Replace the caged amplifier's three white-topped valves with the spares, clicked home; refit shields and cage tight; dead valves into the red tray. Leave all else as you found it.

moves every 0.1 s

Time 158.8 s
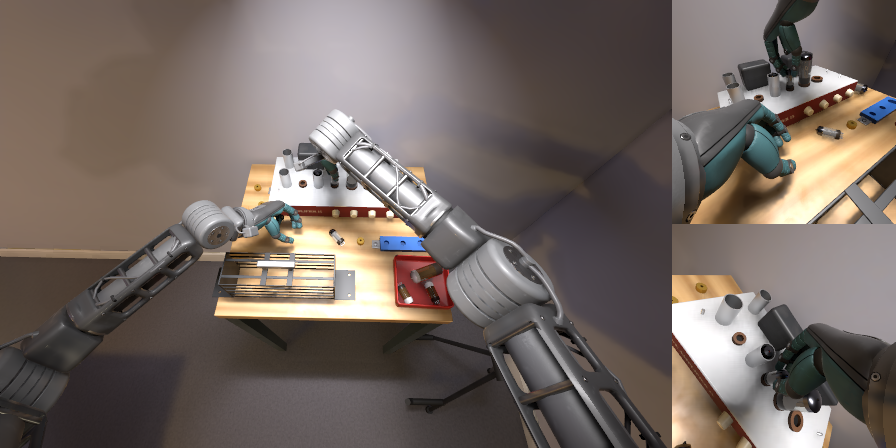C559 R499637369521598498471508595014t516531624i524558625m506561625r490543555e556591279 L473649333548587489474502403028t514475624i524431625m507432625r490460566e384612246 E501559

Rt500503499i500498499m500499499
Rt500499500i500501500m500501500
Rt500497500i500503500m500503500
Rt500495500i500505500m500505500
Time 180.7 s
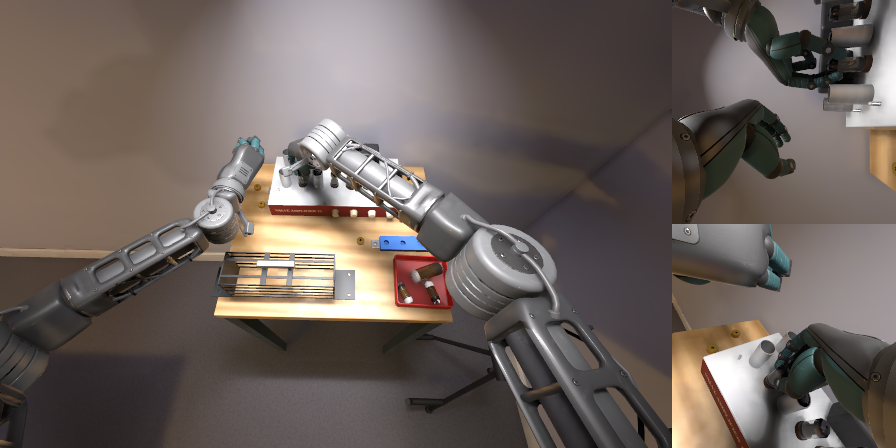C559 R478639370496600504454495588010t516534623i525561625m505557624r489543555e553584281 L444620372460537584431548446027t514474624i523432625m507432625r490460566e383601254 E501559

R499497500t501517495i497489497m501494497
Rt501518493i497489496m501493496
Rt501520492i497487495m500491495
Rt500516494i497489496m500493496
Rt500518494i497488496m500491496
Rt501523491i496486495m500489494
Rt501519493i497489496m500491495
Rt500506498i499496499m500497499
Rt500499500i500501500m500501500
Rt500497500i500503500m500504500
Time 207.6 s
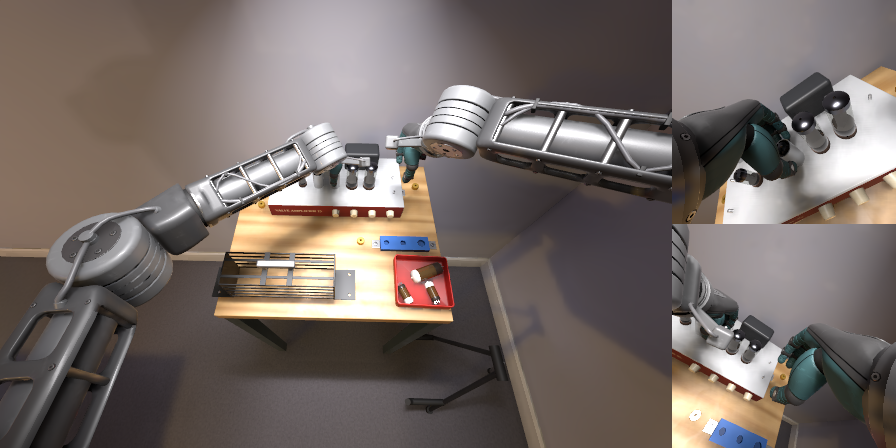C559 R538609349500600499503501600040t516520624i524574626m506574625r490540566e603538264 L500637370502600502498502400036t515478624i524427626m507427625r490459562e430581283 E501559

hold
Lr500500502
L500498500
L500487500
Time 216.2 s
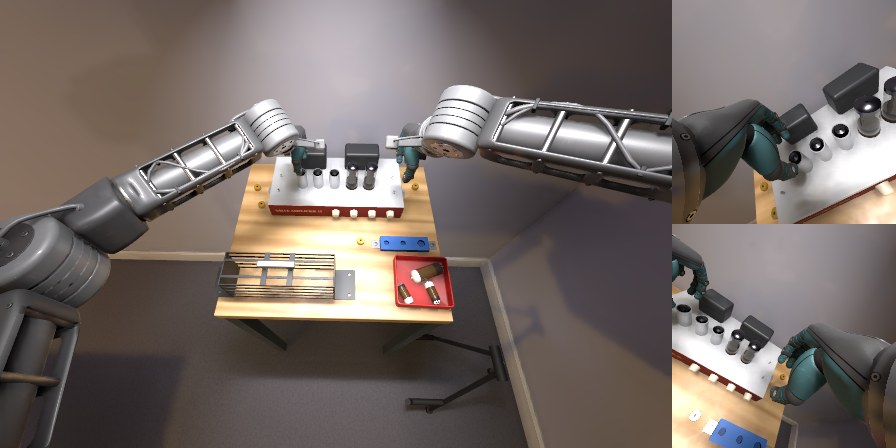C559 R538609349500600499503501600040t516520624i524574626m506574625r490540566e603538264 L478626370501600502498502400040t515481625i524426626m506425625r490460566e412576280 E501559

hold
hold
Rt499488500i500512499m500512500 L494500488t500511500i500489500m500489500
R498501498t499476500i500524499m500524500 L487501474t500523500i500477500m500477500
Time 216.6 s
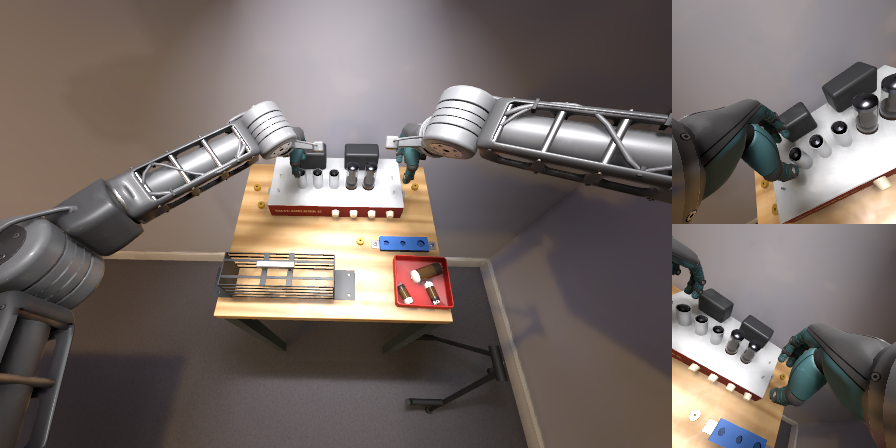C559 R538609349500600499503501600051t515514624i524580625m506580625r490540566e603538264 L476625367501600502497502400051t515486625i524420626m506420626r490460566e410576279 E501559

R490505489t500474500i500522500m500525500 L480501463t500525500i500478500m500476500
R480509479t500483500 L477499457e460497480
R471511470i500507500 L477498454499500500500i500493499e460495477
R466512465 L476497454e461496474
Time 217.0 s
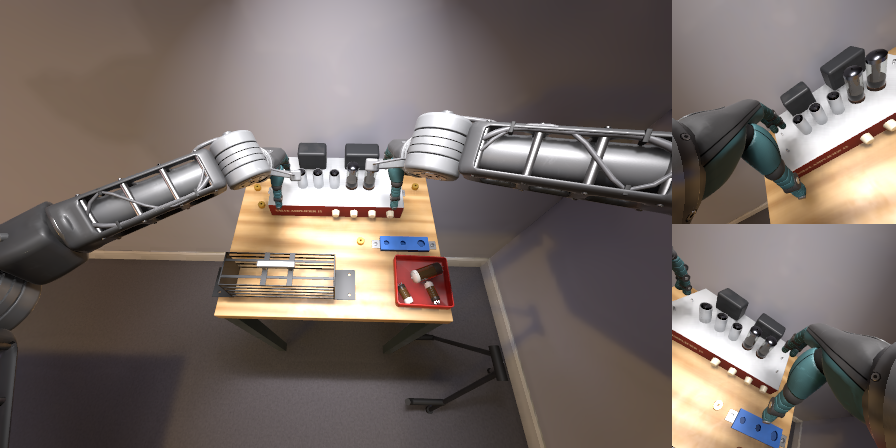C559 R528613339500600499503501600094t515492624i524601625m506601625r490540566e602538265 L467625349501600502498502400092t515507624i524400625m506399625r490460566e393576271 E501559

R464513462 L477497454m500499500e463498472
R463512461 L477497454e466497471
R463512461 L477498453
R464512462e474495509 L476498453
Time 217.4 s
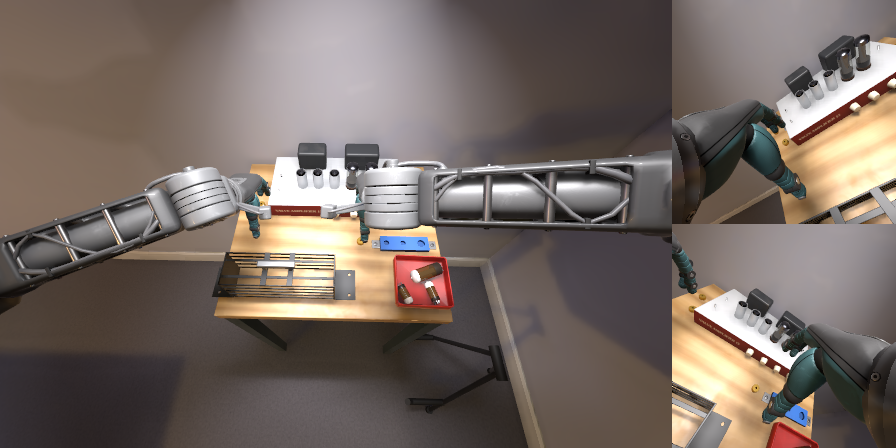C559 R513618323500600500503500600094t515492624i524602625m506601625r490540566e594536268 L457624329501600502498502400093t515508624i524399625m506399626r490460566e378575258 E501559

R464514462e471496510 L476499454
R464515462e468499511 L477501454498500501500
R466519464e466504512 L477506455
R469524468 L479512458
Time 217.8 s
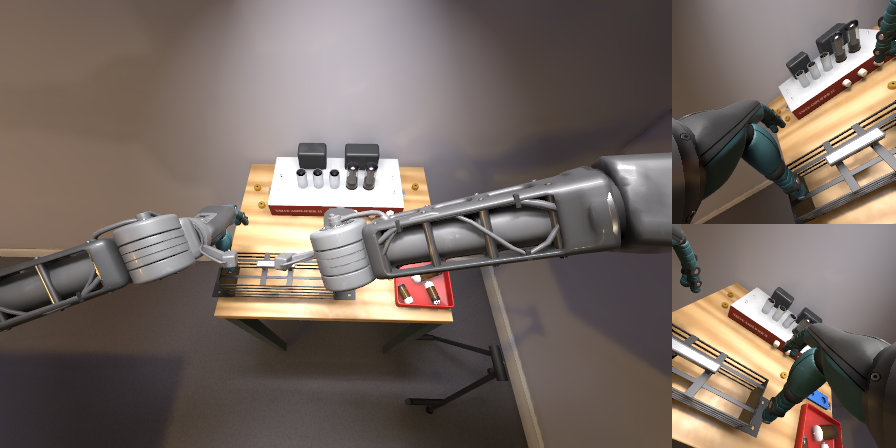C559 R498625307500600499503501600094t515492624i524602625m506601625r490540566e581535273 L447625310500600501498501400094t515508624i524399625m506399626r490460566e367574243 E501559

R478526477500500500500 L485517470
R489525488e485518510 L492520484
R497516497e497519508 L498514496
Re503515505
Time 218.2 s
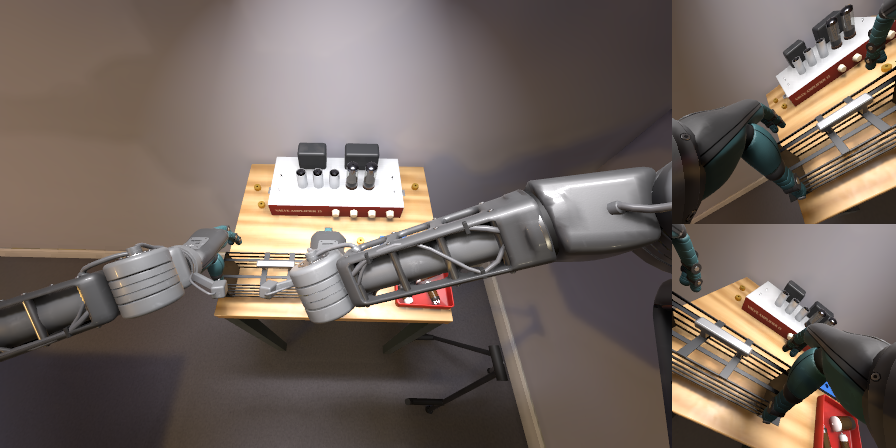C559 R494633302500600500503500600094t515492624i524602625m506601625r490540566e574542277 L444632304500600501497501400094t515508624i524399625m506399626r490460566e363575234 E501559

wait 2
L500500500
hold
R500502500 L500502500
R501509499 L500509499
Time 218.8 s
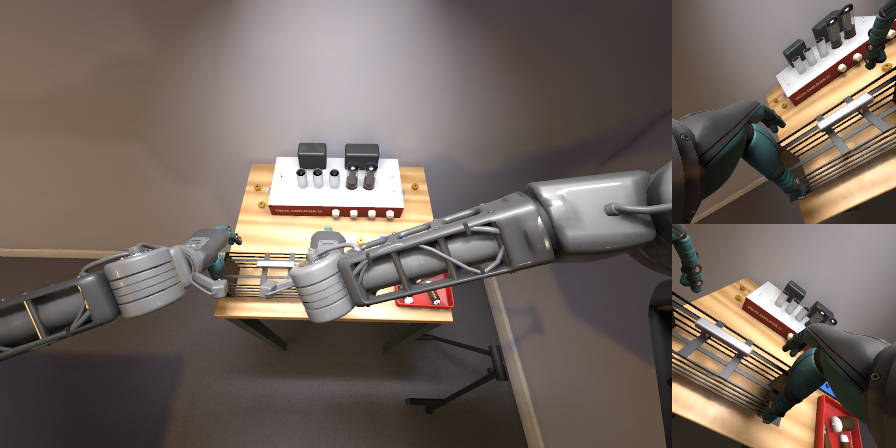C559 R494634303500600500503500600094t515492624i524602625m506601625r490540566e575544277 L444632304500600501498501400094t515508624i524399625m506399626r490460566e363575234 E501559

R501516499500501500500 L501516499
R500517499 L501518499
R500514500e499515504 L500515500500501500500
R500508500e502512503 L499509500
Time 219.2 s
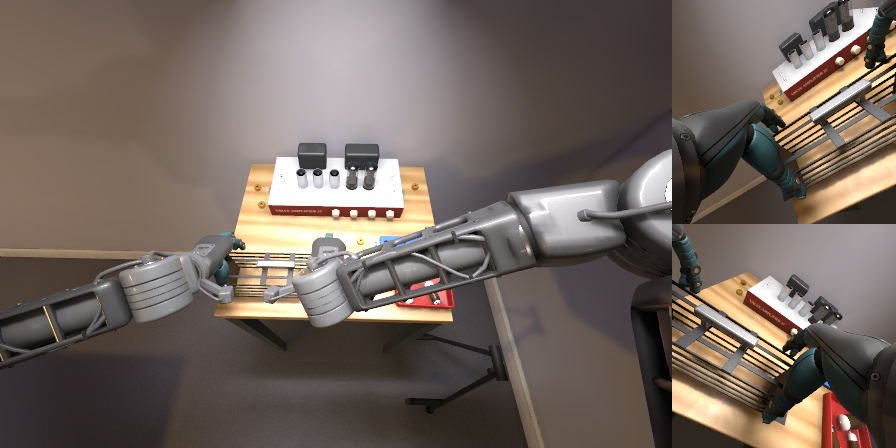C559 R494640302500600500504500600094t515492624i524602625m506601625r490540566e574548279 L444639304500600501497501400094t515508624i524399625m506399626r490460566e363577235 E501559

L500503500
R500500500
hold
Rt500505500i500494500m500494500 Lt500494500i500507500m500505500
Rt500511500i500488500m500488500 Lt500488500i500513500m500511500
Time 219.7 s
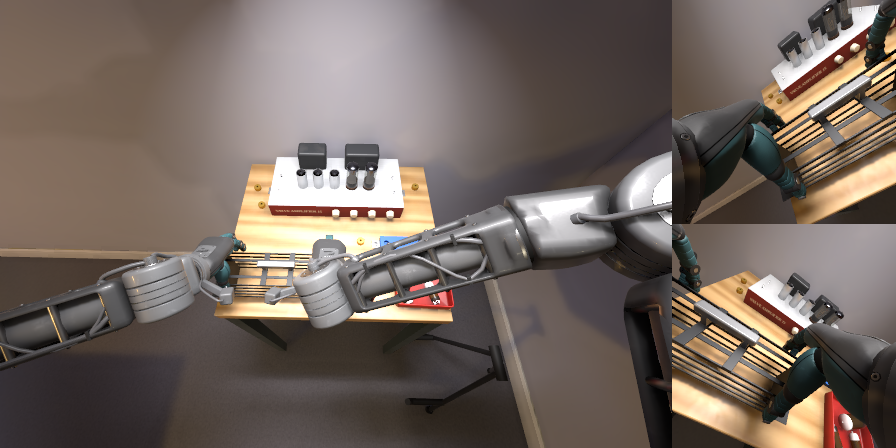C559 R494641302500600500504500600092t515494625i524600626m506600625r490540566e575550279 L444640304500600500497500400091t516506625i524400625m506400626r490460566e363577235 E501559

Rt500511500i500489500m500488500 Li500512500m500511500
Rt500510499i500489499m500488500 Lt499490500i500511500m500512500
Rt500504500i500496500m500495500 Lt499496500i500501500m500505500
Rt500501500i499500500m500499500 Lt500501500m500505500
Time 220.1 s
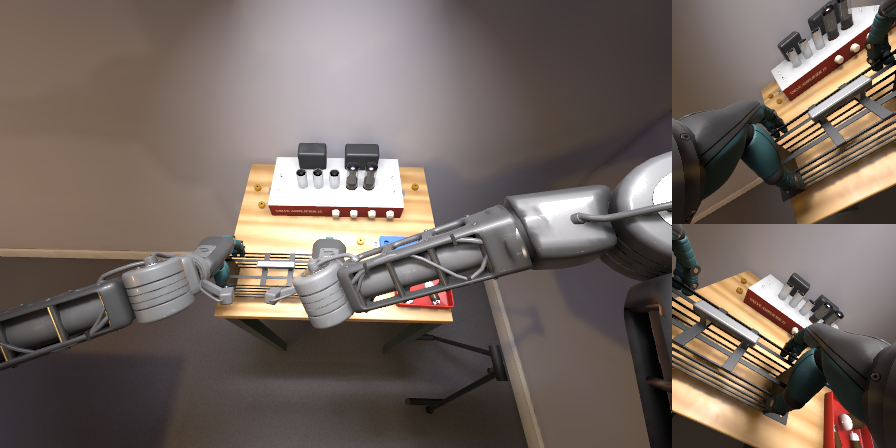C559 R494641302500600500504500600069t515504624i524588625m506587625r490540566e575550279 L444640304500600501497501400069t515496625i524412625m506413626r490460566e363577235 E501559

Rt501518500i499494501m500493500r500500499 Lt500490500i500505500
Rt502537495i499484499m499485497r500500497 Lt501471498i499515500m500511498r500499498
Rt503548489i499477498m499478495 Lt503455491i498523498m500520495r500500497
Rt503545490i498477498r500500497 Lt503453489i498525497m499521495
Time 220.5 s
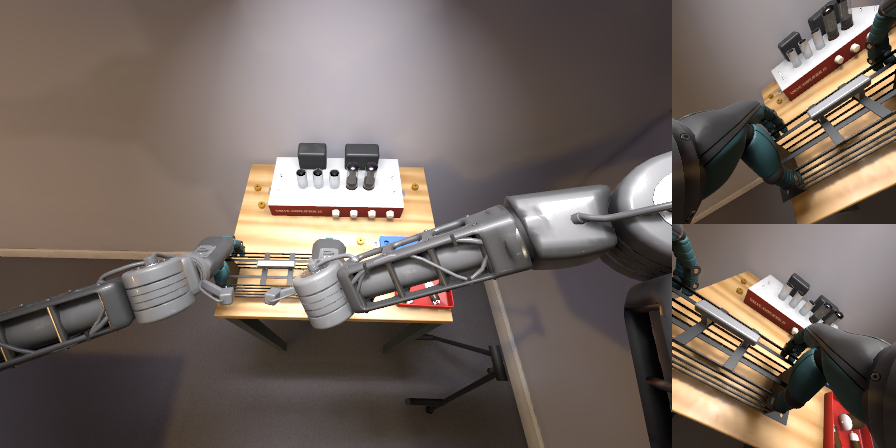C559 R494641302500600500504500600065t515508624i524587625m506587625r490540563e574550279 L444640304500600501497501400065t515493625i524413625m506414625r490459564e363577235 E501559

R500499500t504546489i498475497m499476495r500500497 L500498500t503453488i498526496m499523494r500500497
R500489501t503542490i498476497m499477495 L500489500t503456490i498526497r500500497
R502477503t503538492i499479498m500479496r500500497 L501477503t503460491i499523498m500522495
R507466515t503534494i499481499m500482497r500501497 L506466516t502465494i499520499m500518497r500499497
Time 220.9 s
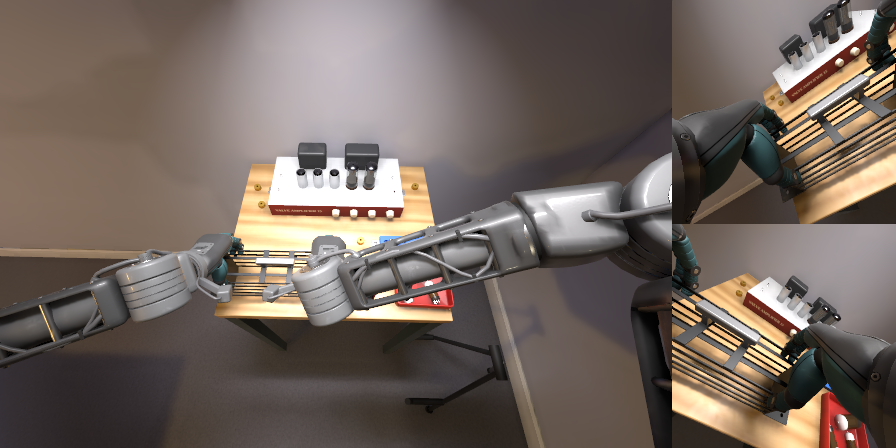C559 R494636302500600500504500600064t515508624i523587625m506587625r490540560e576548279 L445635304500600500497500400064t515493624i524413625m506414625r490460560e363576235 E501559

R513462528t502530495i499483499m500484497e520480489 L513461529t501470495i499517499m500515497
R518463539t501526497i499486499m499486498r500501498e522483489 L519462539t501474497i499515499m499513498r500499497e516490535
R521466543t501523498i499487500m499488499r500501498e521489490 L521467542t501478498i499514499m499511498e522489537
R522470545t501522498i499488499e519494492 L521471544t501480499i499512500m500510499r500499498e525491537
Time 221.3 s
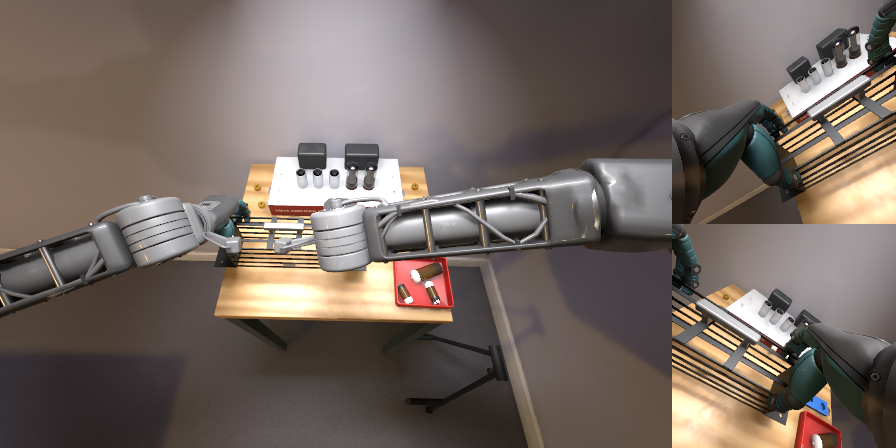C559 R501622317500600499504501600065t515507624i524588625m506586625r490542557e585541274 L451620318500600500497500400065t515493624i524412625m506414625r490458557e370572248 E501559

R522473546t501520499i500488500m500489499r500501499e515496493 L521474546t501481499e527493536
R523476547t501522498r500501499e511499495 L522475548t501480499r500499499e530492535
R523477548t501526498i499486500m500488498e508501497 L522477548t501473497i499516499m499513498e532492533
R523478548t501531496i499484499m499486497e505502499 L523478548t502467495i499518498m499515497e534492531
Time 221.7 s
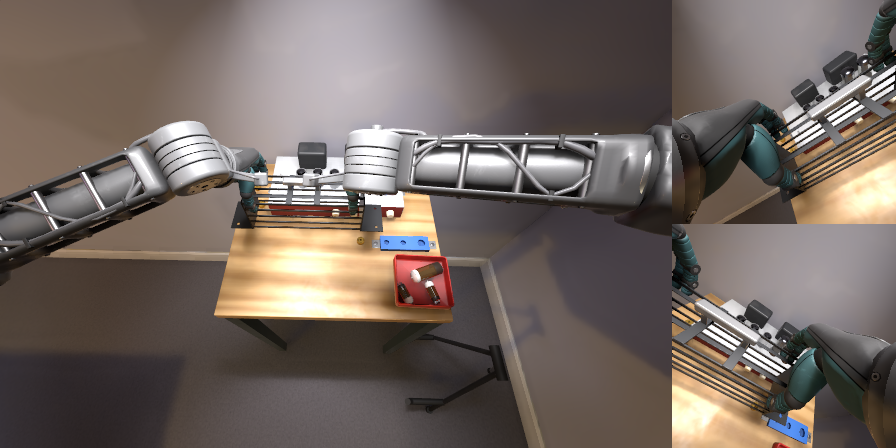C559 R509612334500600499504501600065t515506624i524587625m507586625r490543556e590540272 L460611335500600500497500400065t515494624i524413625m507415625r490457556e383569263 E501559

R523480548t501532496i499483499m499484497e501503501 L523480548t502465495i499519499m499516497e537492529
R523482549t502534495i499482499e497505503 L523482549t502466495i499518499e540493528
R524486550e493508506 L523487550t502468496i499517499m500515497e542494525
R523496548t502533495e491513508 L522496548e543497523
